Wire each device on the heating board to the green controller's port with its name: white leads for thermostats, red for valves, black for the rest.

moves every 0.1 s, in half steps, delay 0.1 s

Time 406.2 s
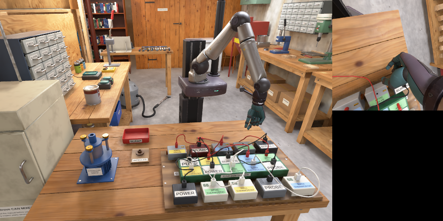C528 R610646479453580461567560544015t515526624i515568625m506544574r490541566l479539559e595517529

R491496458459610456500e504490521
R471500458458602464500e508496518
R448502462459596473500
R424500470459592484500
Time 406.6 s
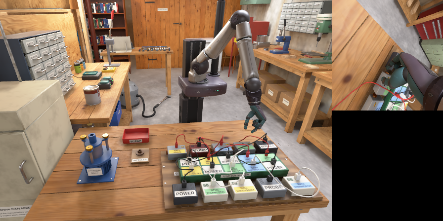C528 R609646472453584473588543478015t515526624i515568625m506544574r490541566l479539559e596515533

R403496479461590491500e513504510
R388490490460586499500e513504510
R374486502462582504500e510502506
R369482515464578509500e513504510
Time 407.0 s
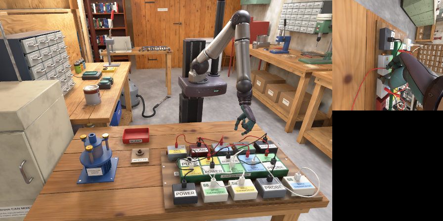C528 R592645468445581481564526428015t515526624i515568625m506544574r490541566l479539559e597515535

R369478525469574513500e515506510
R376474536472568517500e513506510
R383472544475562518500
R396472549477554519500
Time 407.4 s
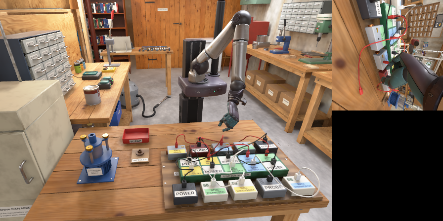C528 R573641472435575491530515406015t515526624i515568625m506544574r490541566l479539559e599516537

R410474548482546519500
R424476545485540516500
R439480540488532513500
R454484533492524510500
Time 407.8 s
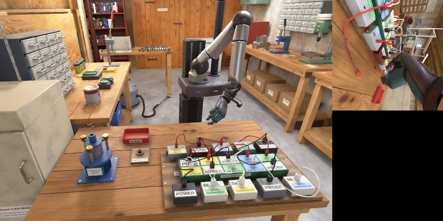C528 R555636481426567505497503400015t515526624i515568625m506544574r490541566l479539559e600516538

R470488522494516509500
R482492512
hold
hold
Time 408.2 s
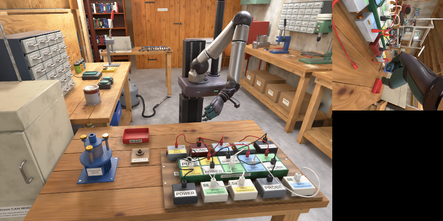C528 R550634485424564509488500401015t515526624i515568625m506544574r490541566l479539559e600516538

hold
R499482504
R499472504t500508498i501492498m500500499r500500499l500500499
R497502503t500503500i500497500m501500500r500499500l501500500
R497550501t501511498i502490498m500500499r500500499l500500499e548548472
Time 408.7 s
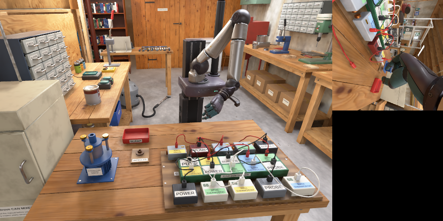C528 R550631485424564510487500401010t515529623i516564624m506544574r490541565l479539559e598514539

R498590499t500498501i500502501m500500501r500500501l500500501e580586450
R500604500t501509498i501491498m500500499r500500499l500500499e584602447
R497596501t499495501i498505501m500500501r500500501l500500501e569596452
R497580503i499504501e552584462
